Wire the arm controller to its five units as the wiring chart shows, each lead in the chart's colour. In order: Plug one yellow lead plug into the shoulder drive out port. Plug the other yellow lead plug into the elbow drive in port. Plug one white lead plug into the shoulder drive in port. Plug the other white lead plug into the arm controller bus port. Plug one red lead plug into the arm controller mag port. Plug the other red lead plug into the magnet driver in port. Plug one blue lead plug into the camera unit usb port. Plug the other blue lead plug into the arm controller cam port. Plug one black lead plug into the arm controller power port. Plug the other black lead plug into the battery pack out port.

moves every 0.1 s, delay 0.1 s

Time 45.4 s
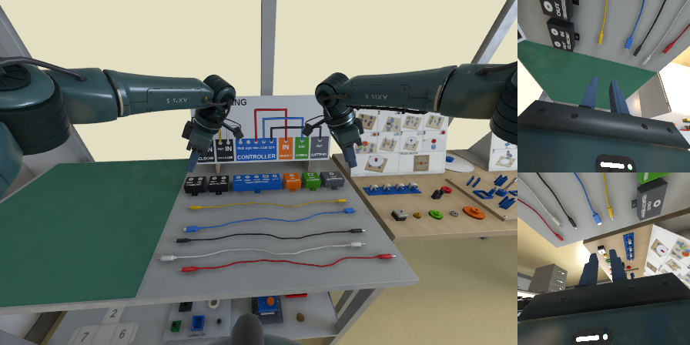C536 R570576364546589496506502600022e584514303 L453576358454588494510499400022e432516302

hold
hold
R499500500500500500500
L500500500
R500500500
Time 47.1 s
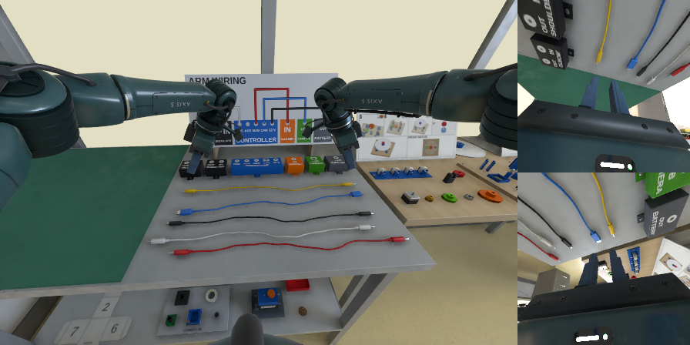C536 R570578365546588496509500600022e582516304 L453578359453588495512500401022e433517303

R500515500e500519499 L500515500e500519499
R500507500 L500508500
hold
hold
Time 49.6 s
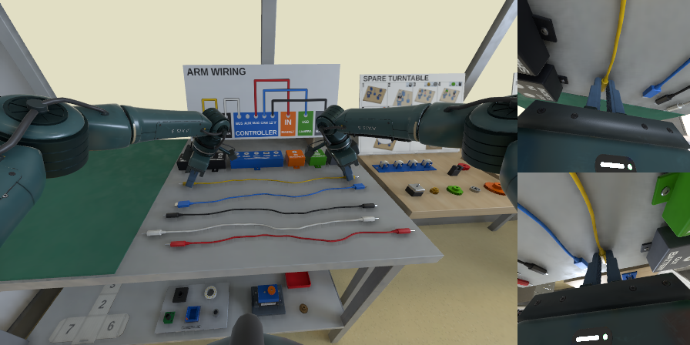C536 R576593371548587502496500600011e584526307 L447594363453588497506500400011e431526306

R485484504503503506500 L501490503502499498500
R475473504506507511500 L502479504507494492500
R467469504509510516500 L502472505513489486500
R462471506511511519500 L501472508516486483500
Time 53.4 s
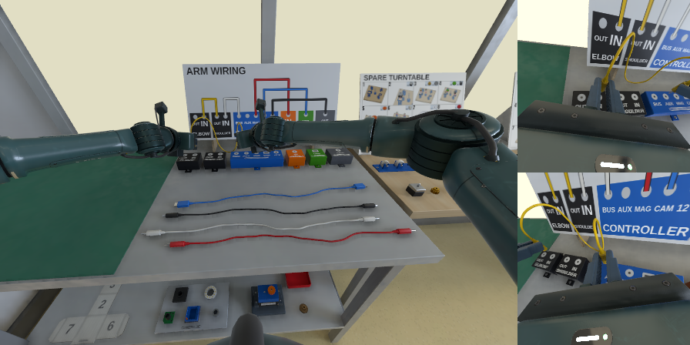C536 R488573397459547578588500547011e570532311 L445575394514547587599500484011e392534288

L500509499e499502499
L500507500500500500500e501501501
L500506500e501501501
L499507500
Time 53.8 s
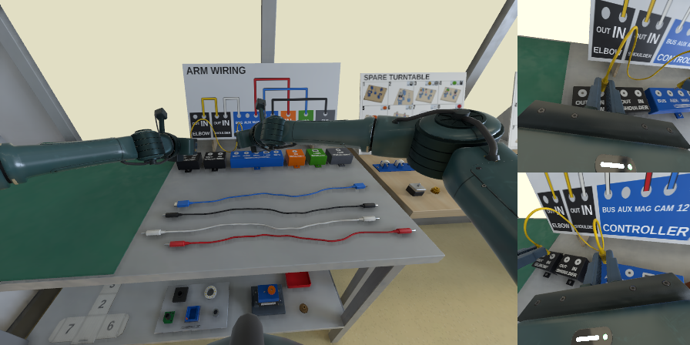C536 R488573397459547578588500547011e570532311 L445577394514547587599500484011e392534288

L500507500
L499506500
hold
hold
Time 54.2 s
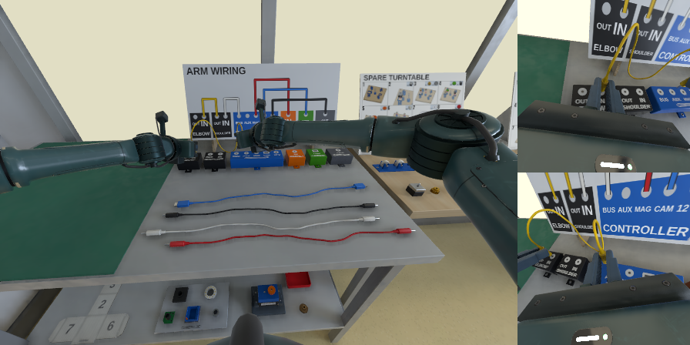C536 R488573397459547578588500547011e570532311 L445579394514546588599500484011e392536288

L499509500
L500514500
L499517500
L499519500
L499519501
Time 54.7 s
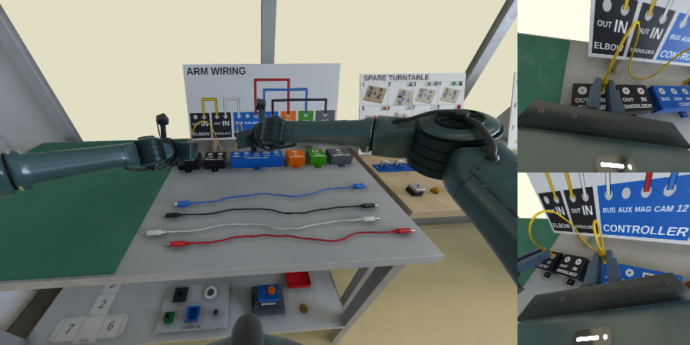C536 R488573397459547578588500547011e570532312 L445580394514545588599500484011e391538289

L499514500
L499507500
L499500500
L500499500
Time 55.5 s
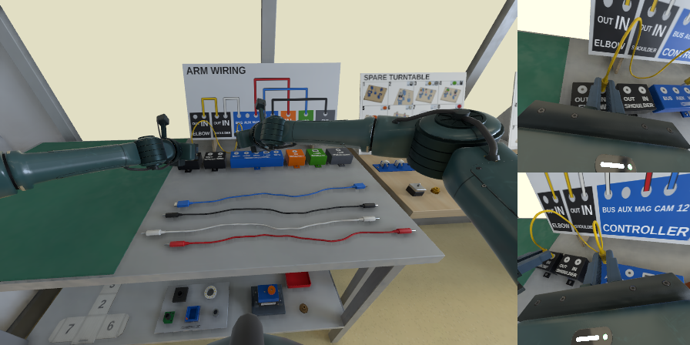C536 R488573397459547578588500547011e570532311 L445581394514547587599500484011e392537288

hold
L500499499
hold
L499499498
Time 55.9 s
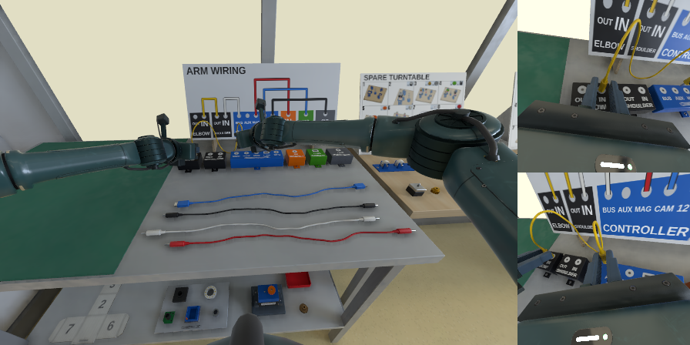C536 R488573397459547578588500547011e570532311 L445581394514547587599500484021e392537288

L498495491
L496490483e488493488
L488485475e481491480
R499500500 L479484471e476489472
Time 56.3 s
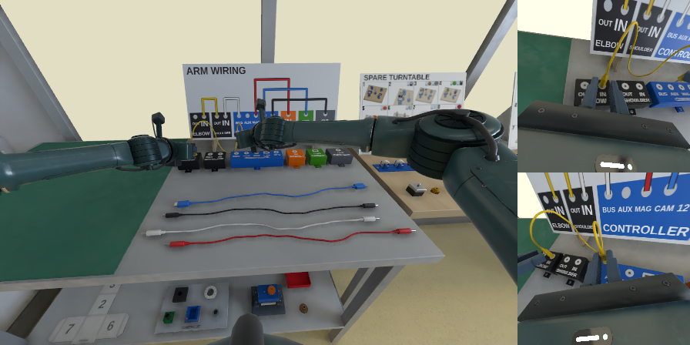C536 R488573397459547578588500547011e570532311 L444578389514546587599500484021e389536286

R492500499 L468488475
R483499499 L460492483
R473499499 L455495488
R467499498e470499503 L457496489e483497471
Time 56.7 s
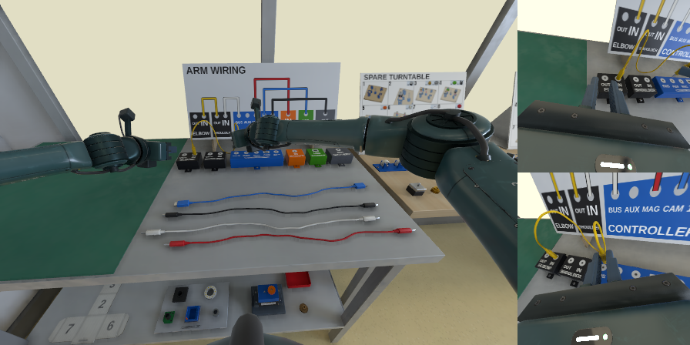C536 R483572397459547578588500547011e568532312 L430573380514546587599500484021e379533274

R464498498500500499500 L465496491
R463498498 L474497494
R463500498 L486500497
R465501498501499500500 L494500499
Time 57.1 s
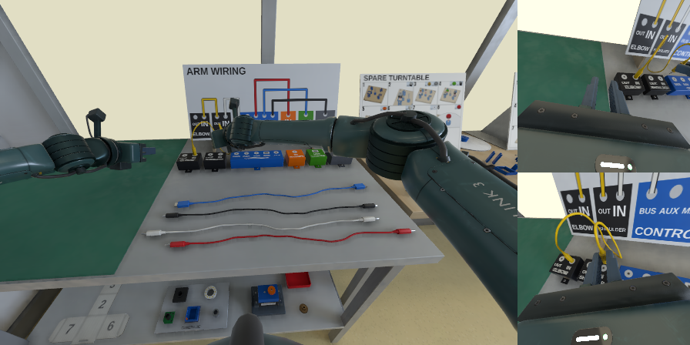C536 R467572396459548578588499547011e550534312 L416572376514546587599500484021e373533263

R473505498
R483508499
R493508500
R498506500
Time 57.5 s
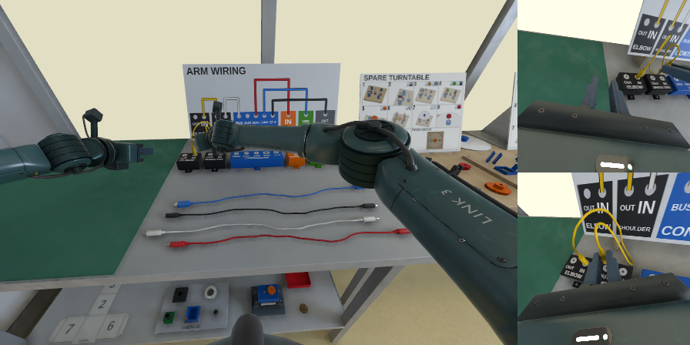C536 R459574396459547578588499547011e543536311 L416572376514546587599500484021e373533263

hold
hold
hold
R499502499
R499504498
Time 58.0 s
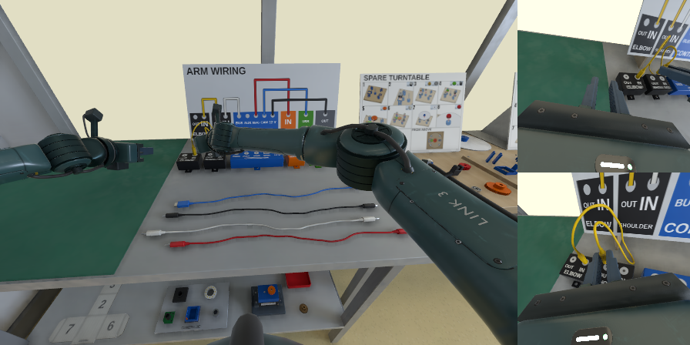C536 R458576396459547578588499548011e542537311 L416572376514546587599500484021e373533263

R499507498
R500507500
R501508500
R500507500
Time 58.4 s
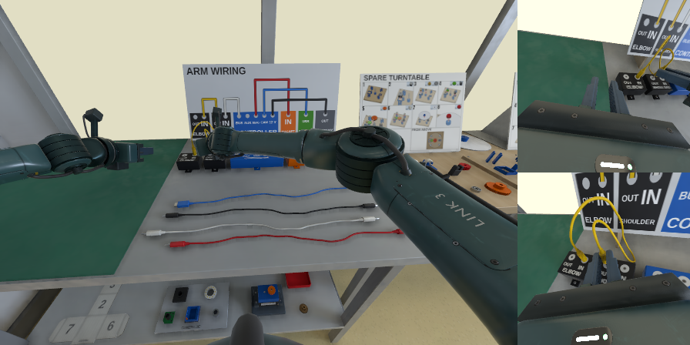C536 R458578395459547578588499548011e542538311 L416572376514546587599500484021e373533263

R500505500
R500504500499500500500
hold
hold
R500508500
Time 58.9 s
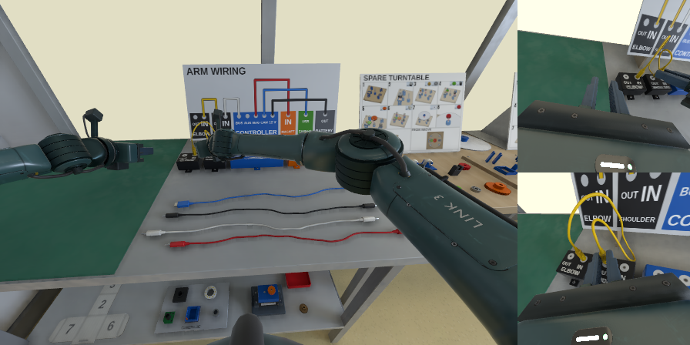C536 R458579395458546578588499548011e542539311 L416572376514546587599500484021e373533263

R500513500
R499517500
R500518500e496505499
R500518500
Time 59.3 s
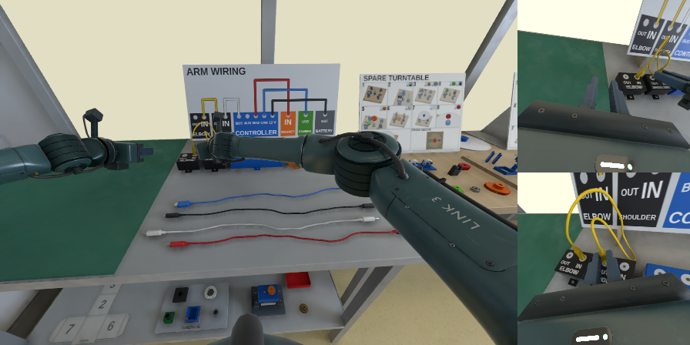C536 R458580396458545579588499548011e542541312 L416572376514546588599500484021e373533263

R500513500
R500506500
R500500500
R500498500
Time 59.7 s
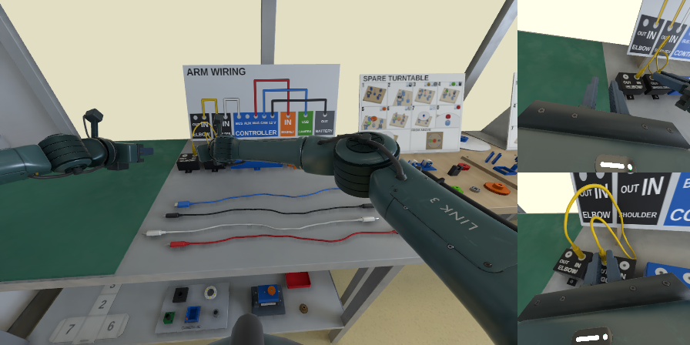C536 R458582396458545579588499548011e542541312 L416572376514546588599500484021e373533263

hold
hold
hold
R500498499500500500510
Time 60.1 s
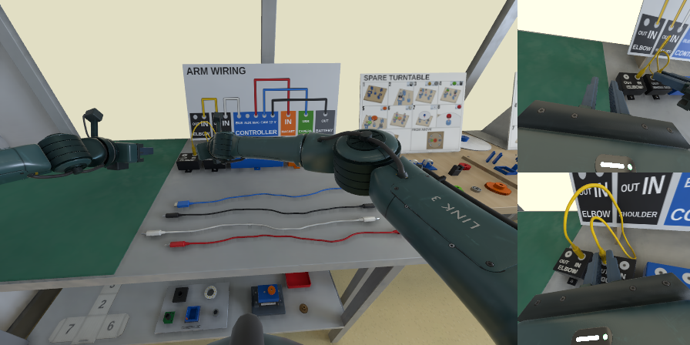C536 R458581395458547578588499548011e542540311 L416572376514546587599500484021e373533263

hold
hold
hold
R503497495 L502500497498502502500
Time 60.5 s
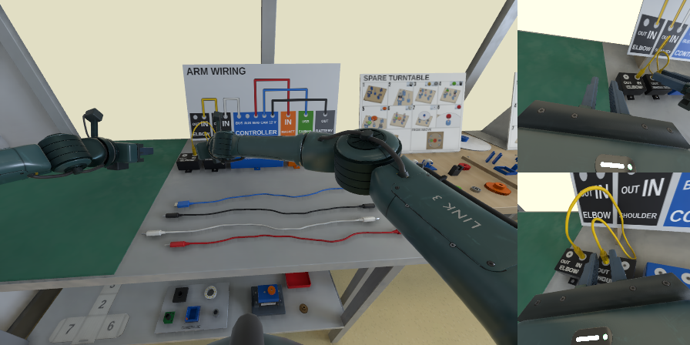C536 R458581395458547578588499548021e542539311 L416572376514546587599500484021e373533263

R509491485 L505499491495505505500
R521485474498498496500 L508498484491508510500
R534484466494493488500 L510498477487510513500
R544485464490489482500e545456494 L513497473485512515500e503479497
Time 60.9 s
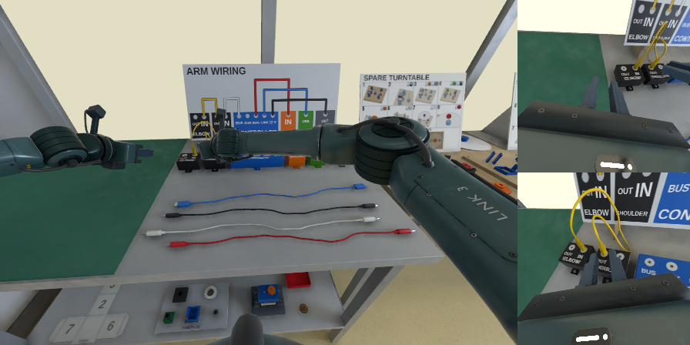C536 R464576388459550576587497549021e550535312 L418571372516555582597508476021e373530262

R551489465488487479500 L514497471484514516500
R554492467487487479500 L514498471483515517500
R556495468487487479500 L514500471483514517500
R557495468487487478500 L514500471483514517500
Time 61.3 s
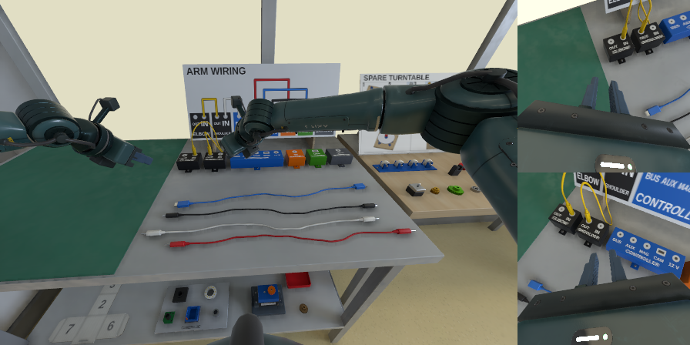C536 R488571372466575557572482567021e573517307 L424570358514578561585523452021e375521262

R558496468487486478500 L513502471483514516500
R558497468487486478500 L513503471483514516500
R559500468487486478500e526488485 L514505471483514517500e516481514
R559503468487487477500 L514506471484514518500e519480516
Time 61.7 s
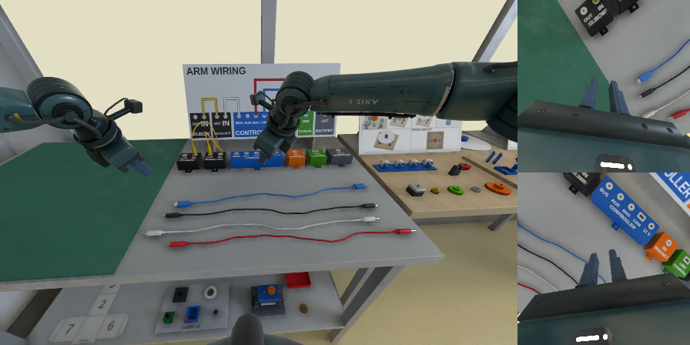C536 R509570360480590540554476581021e583514303 L429571347506591542569527433021e378516265

R560506469487487477500 L513508472484514517500e520482517
R560510469486487477500 L513509472483514517500
R559513469486487478500 L513510472483514517500
R559515469487486478500 L513512472483514517500
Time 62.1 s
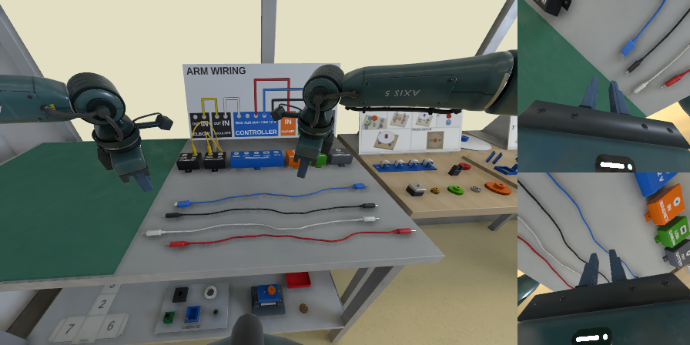C536 R536574346508598519528479594021e595510295 L435575334485597518544523413021e389507274

R559515470487486478500 L513513473483513517500
R559515470487487477500e515499489 L513513473483514517500
R559515469487487477500e514499489 L513513473483514517500
R551512473489489480500e513500490 L510511477486512515500
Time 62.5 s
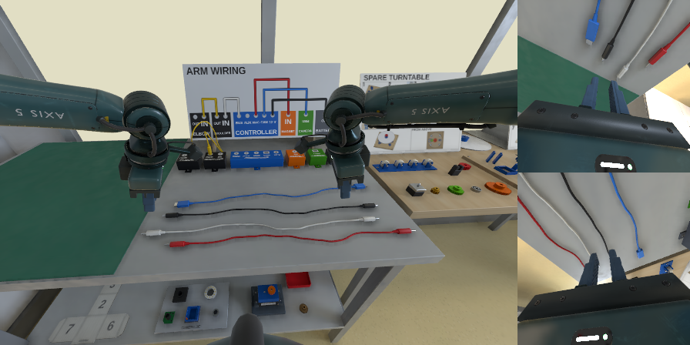C536 R557579335532594508507489599021e600511292 L439579324466594502524510403021e397505281

R537510480491492486500 L508508483490509511500
R522506489494495491500 L505505490494505506500
hold
hold
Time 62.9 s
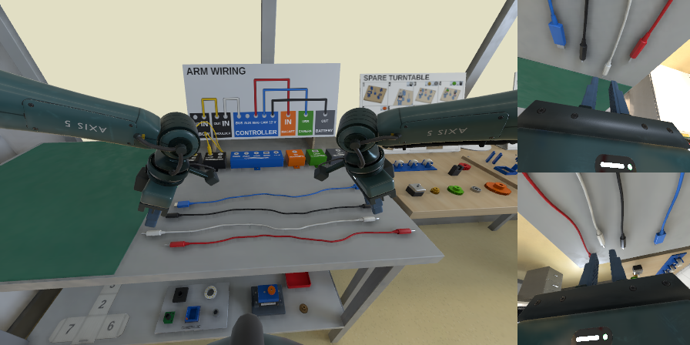C536 R570582327548588502495500600021e605512288 L442582318453588495512500401021e407504287

R500500500
hold
hold
R499507500 L498508499500501500500
R497515500500499500500 L496516499500503500500
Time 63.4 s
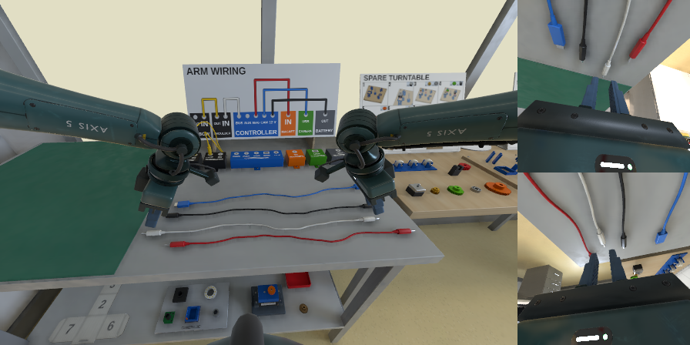C536 R570583327548588502495500600021e605512289 L442583318453588495512500401021e407504288

R497521500500498500500 L495522499500504500500
R497522500500498500500 L496522499500504500500
R499518500 L498519499
R499514500 L499514499
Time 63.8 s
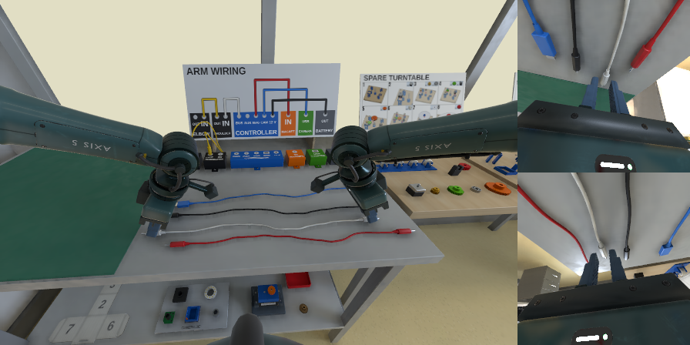C536 R569591327548587503493500600021e604515291 L441591317453588497507500400021e406507289

R500509500 L500509499
R500506500 L500506500
L500505500
Le498506501
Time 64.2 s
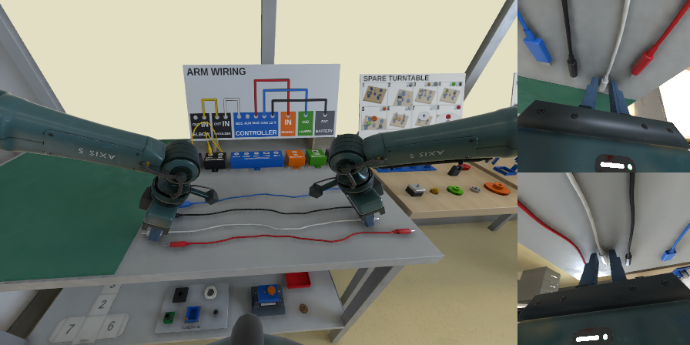C536 R569594328549587504493500600020e603516293 L440594317453588497507500400021e407509291

hold
hold
R500504500500500501480 L500505500500500499479
hold
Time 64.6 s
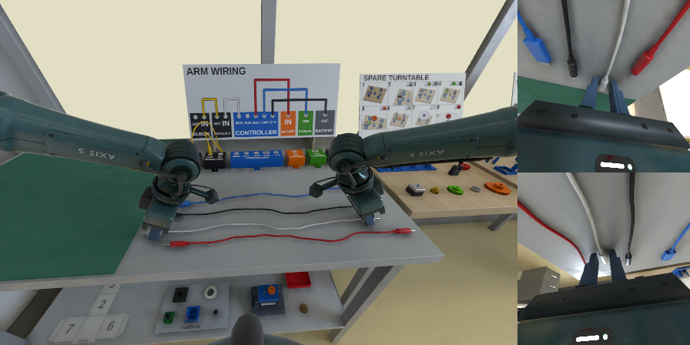C536 R569593328549587504493500600020e603516293 L440593317453588497506500400020e406510291

hold
R500504502499500500500
R500502503 L500503504
R496493505501501503500 L502494507502498498500
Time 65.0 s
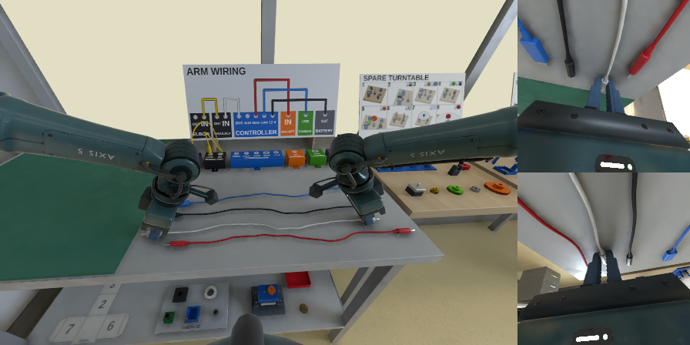C536 R569593327549587503493500600011e603516293 L441593317453588496507499400011e406510291

R490480509504503506500e501489494 L505482511505496495500
R480468515507508512500 L510469518509492489500
R471464522510512518500 L514465525514488484500
R467467528512513521500 L516467533516486481500
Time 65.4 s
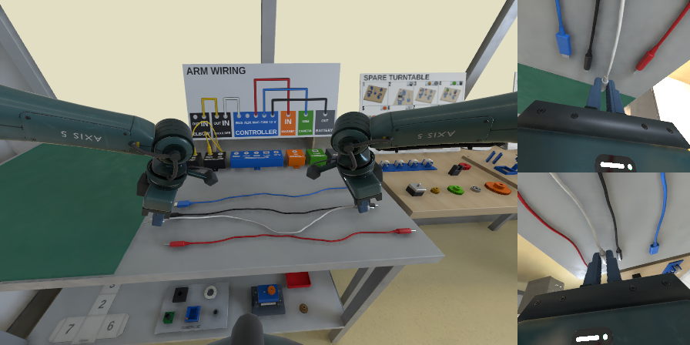C536 R562582333535594507504491599011e604512290 L444583324466594503518510402011e402507286

R466470531513513522500 L516469536516485481500
R466473532513514522500 L516472538516485481500
R466475533512514522500 L517474539517485481500e494498494
R465477535513514521500 L517476541517485481500e496499496
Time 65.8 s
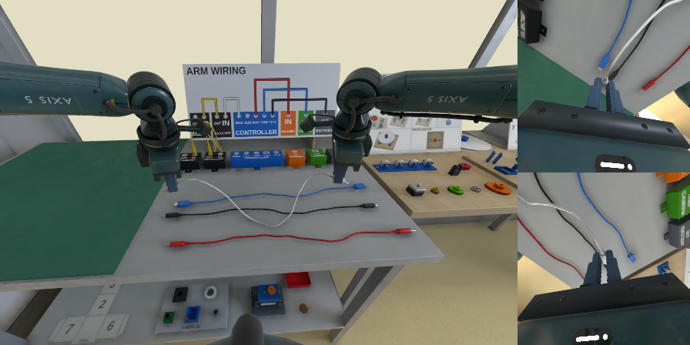C536 R549572345511598519525479594011e604512289 L450573337487598518540522411011e398506283

R465478536513514521500 L516477542517486481500e497502499
R465479537513513522500 L515480543517486481500e498505501
R465480538513513522500 L515481544517485481500e500505503
R466483539513514522500 L515483545517485481500e502505505
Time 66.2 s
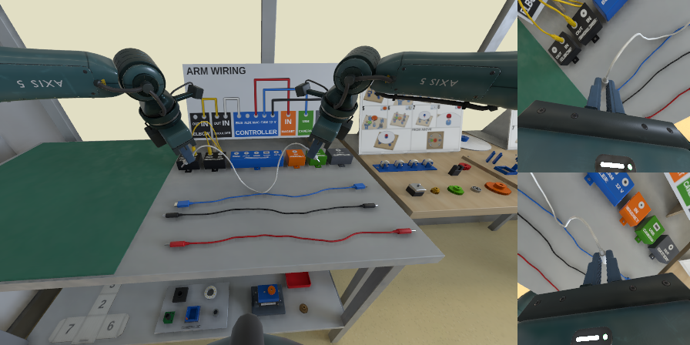C536 R533562362484591539553475581011e600512293 L458562357509590543567526431011e398507283

R466485541513514522500 L515485546517485481500
R467488542513514522500 L514489547517485481500
R467491543513514521500 L514493548517486481500
R469498544513514521500e480509515 L512501549518485481500
